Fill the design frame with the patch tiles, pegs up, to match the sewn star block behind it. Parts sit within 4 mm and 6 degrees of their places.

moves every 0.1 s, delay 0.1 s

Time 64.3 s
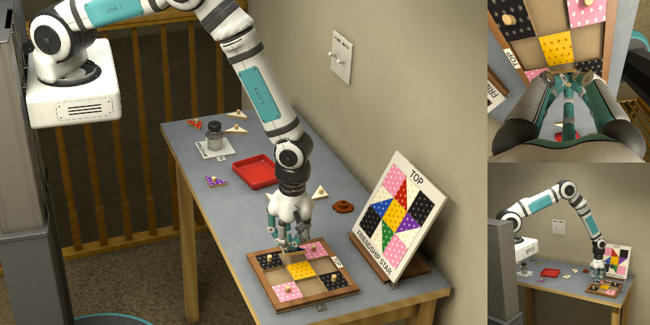C532 R528750560499600500428500569006t500489647i510497647m507509647r493509647l489496647e475602582

R499508500t500508496i489503494m491490493r508489493l513505493
hold
hold
Rm491490492
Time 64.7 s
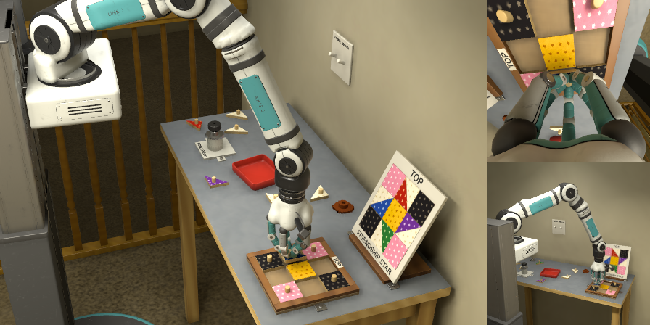C532 R528753560500600500425500566007t500489647i510497647m507509648r493510648l489496648e476605581

hold
hold
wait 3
R499500500
R500501501
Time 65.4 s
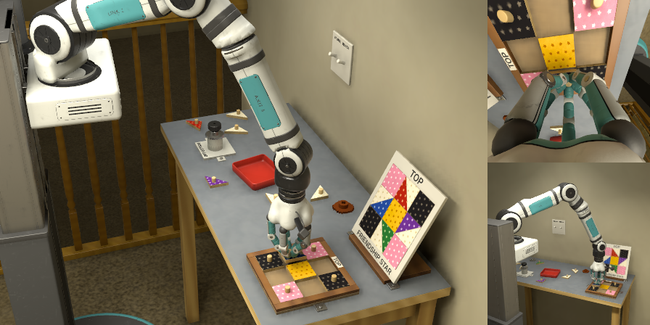C532 R528753560500600500425500566007t500489647i510497647m507509647r493510648l489496648e476605581

R500503501
R499504500
R498505500
R498505500
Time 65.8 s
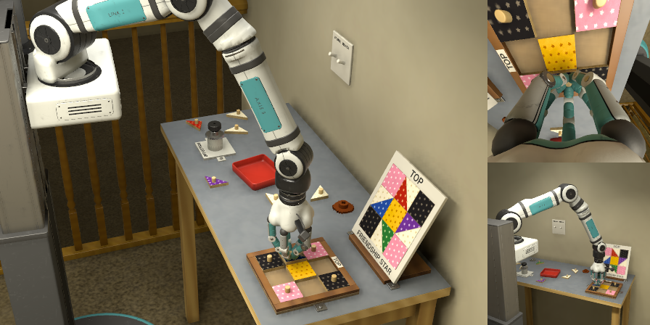C532 R528755560500600500425500566007t500489647i510497647m507509647r493510648l489496648e477606581

R498504500
R498502500
hold
R499499500
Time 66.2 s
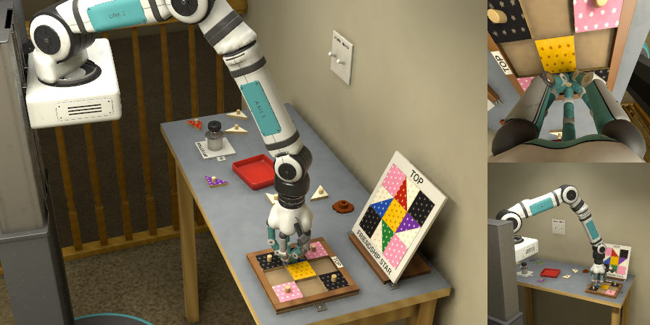C532 R528757560500600500425500566007t500489647i510496647m507509647r493510648l489496648e477608580

hold
hold
R499500500t500507496i492503495m493493494r506491494l510504494
R499501500t500502499i497501498m498497498r502497498l504501498
Rt500499500i501500500m500501500r500501500l499500500
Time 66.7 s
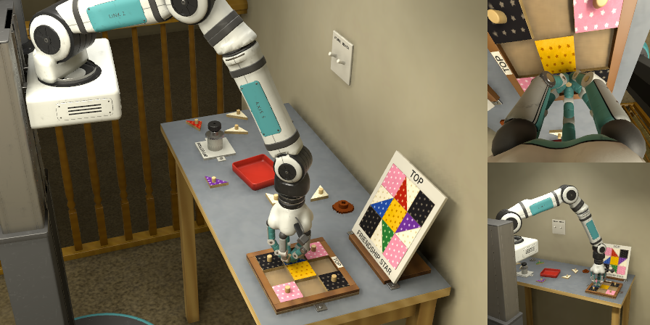C532 R528757560500600500425500566007t500489647i511497647m507509647r493510648l489496648e477608580

hold
Rt500499500m500501500r499500500l499500500
Rt500499500i501500500r499500500
Rt500497500i503499500m502502500r498502500l497499500
Rt500495499i505498499m503504499r497504499l494498499
R499499501t500500499i500500499m501501499r499501499l498499499
R499492501500499500500t500498499i502499499m502502499r498503499l496499499
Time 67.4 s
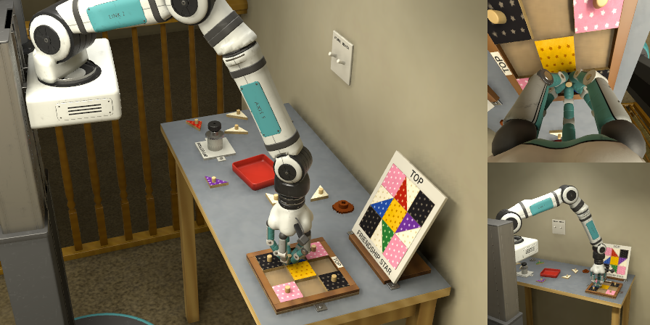C532 R528757560500600500425500566014t500485647i514496647m509512647r491512647l486496647e477608580

R499484501t500496500i504499500m503503500r497504500l496499500
R499477504499498497500t500492500i508497500m504506500r496506500l493498500
R498475509497497494500t500491500i509497500m505507500r495506500l493497500
R498476517496495491500t500494500
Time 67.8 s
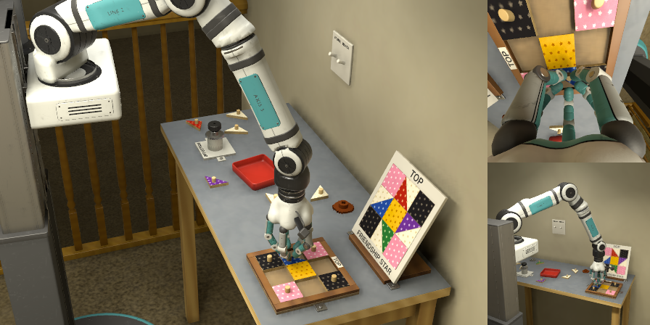C532 R528752561502600499424502565023t500480646i518494646m512515647r488516647l481494647e475603581

R499480524496494489500r498503500l497499500
R499485530496494487500
R498489533495493485500
R497492537495492484500
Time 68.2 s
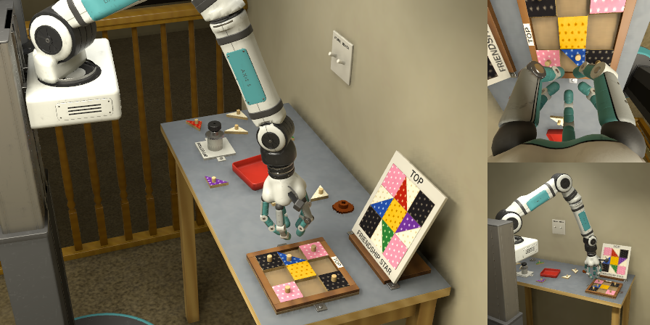C532 R528743570518598494421518558035t500474646i524492646m515520646r485520646l476492646e471592588

R497494541496490485500
R496497549497488490500
R496498556499487496500
R495499556501487505500
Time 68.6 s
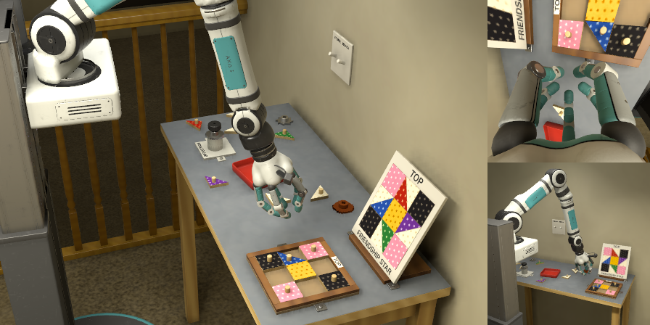C532 R528741588538592492419538544035t500474646i524492646m515521646r485521647l476492647e471587599

R494501552502487514500
R495503546501489518500
R494505542500491520500
R494510540500492518500
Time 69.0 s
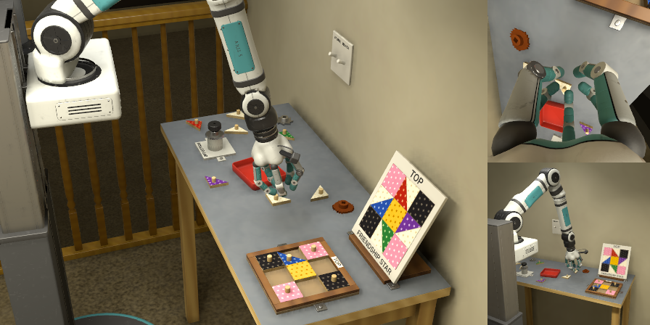C532 R526741608528596499408526530035t500474646i524492646m515521646r485521647l476492647e472586611

R494515534500493515500
R496517521500495510500
R498515509500497506500
R498511502
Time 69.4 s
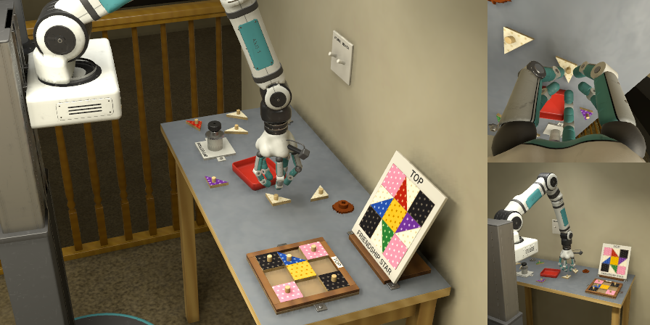C532 R523748625502600500402502519035t500474646i524492646m515521646r485521647l476492647e476594620

R499507500
R499503499
hold
R500499499
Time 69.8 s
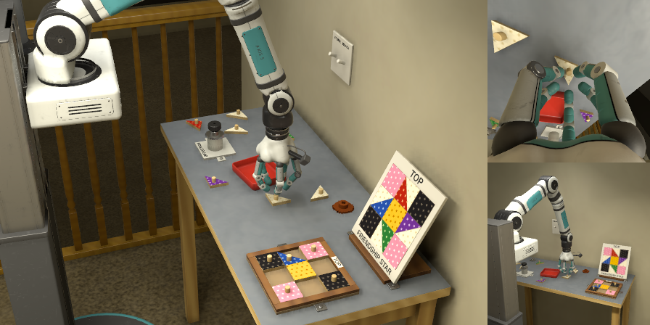C532 R522751626500600500402500518035t500474646i524492646m515521646r485521647l476492647e478597621

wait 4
R500499498
hold
hold
hold
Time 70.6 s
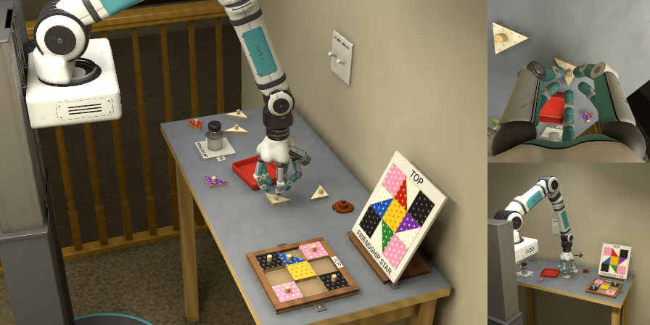C532 R523751625500600500402500518035t500474646i524492646m515521646r485521647l476492647e478597620

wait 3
R499507499500496500500t500503500i498501500m498498500r502497500l503501500
R499514499500492500500t500505500i496501500m497496500r503496500l505501500
R499516499500493500500r503496500
R499514499500496500500t500505500i496501500m497496500r503496500l505502500
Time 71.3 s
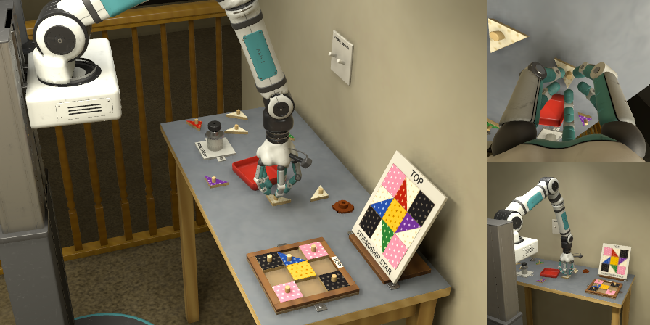C532 R523755625500600500401500512031t500477647i523493646m514519647r486519647l478493647e479600621

R499509499t500505500i496501500m497496500r503496500l505502500
R499504500t500505500i496501500m497496500r503496500l505502500
Rt500505500i496502500m497496500r503496500l505502500
Rt500505500i496502500m497496500r503495500l505502500
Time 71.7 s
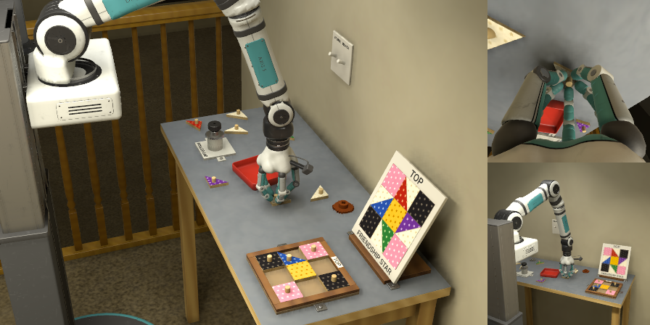C532 R523759625500600500400500508019t500483647i519494646m511515647r490515647l483495647e481603621

Rt500505500i496502500m497496500r503495500l505502500
Rt500505500i495501500m497495500r503495500l506502500
Rt500505500i495501500m496495500r504495500l506502500
Rt500500499i495501500m499499499r501499499l506502500
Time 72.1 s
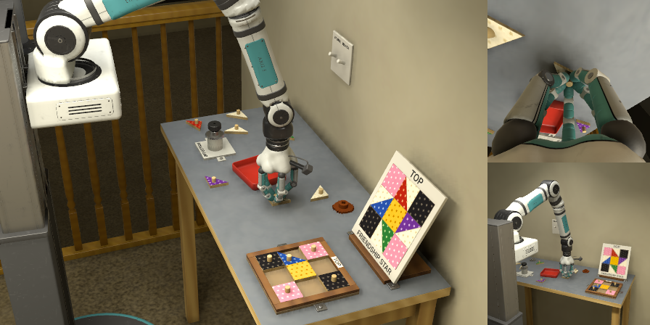C532 R523759625500600500400500509010t500488647i514496647m508511647r492510648l488496648e481603621

R499499499t500502498i498501499m498498498r502497498l504501498
R499493499t500507496i493502496m494492494r506492494l509503494
R499485498501501500500t500511495i488504492m490487491r509487491l514504490
R500474492501506500500t500513493i484505490m488484489r511484489l518505488
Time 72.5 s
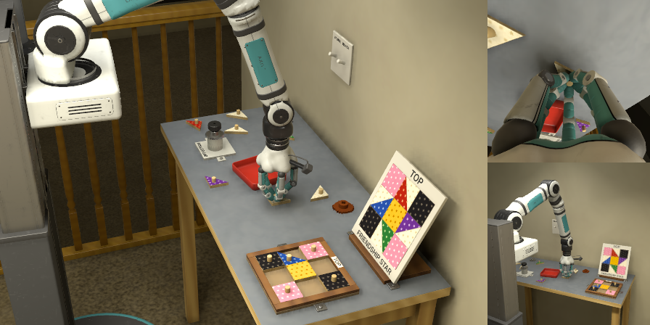C532 R522759625500600500400500509010t500488647i513496648m508511648r493510648l490497649e480602621

R501467483500513500500
R502469466500520500500l517506489
R502477451500527500500i485505490r511486489
R502486441500532500500
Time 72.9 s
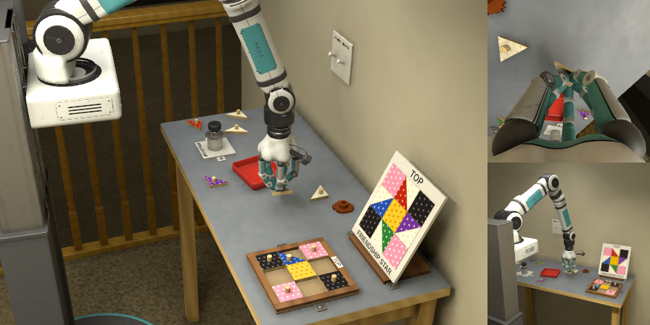C532 R523746618500600500404500526006t500489647i512496647m507510648r494508647l491497647e476593615

R501492439500534500500
R499496439500536500500
R497498440499537500500
R494500440499536500500
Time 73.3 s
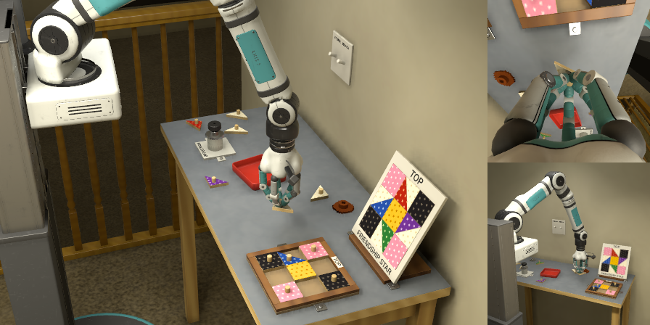C532 R524742592500600501429500570006t500489647i512496646m507510648r494509647l491497647e474591600

R492501440499536500500
R490502440500534500500
R489505442500531500500
R490511450499526500500
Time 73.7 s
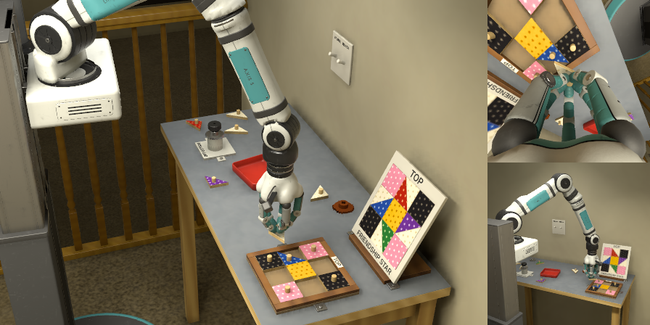C532 R521743566500600501475499597006t500489647i512496646m507510648r494509647l491497647e471593584

R491517461499520501500
R494519477499512500500
R497518491499506500500
R499513499
